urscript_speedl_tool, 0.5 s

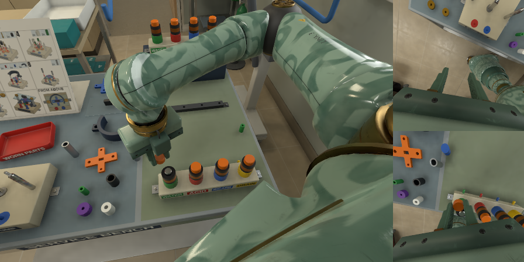R -87 386 226, -2 100 1, 82 1 57, 23. L -491 274 -47, 1 100 0, 95 0 32, 47. Base. Head -39 52. Camera 1357, 0 79 62, 100 0 0

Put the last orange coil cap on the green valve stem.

speedl(in_tool([-0.056, 0.004, 0.001, 0.00, 0.00, -0.40]), a=5) # right
rq_move(226) # right
speedl(in_tool([0.000, 0.000, 0.000, 0.00, 0.00, 0.00]), a=5) # left
rq_move(146) # left
set_base([0.000, 0.000, 0.000])
set_head([0.00, 0.00])
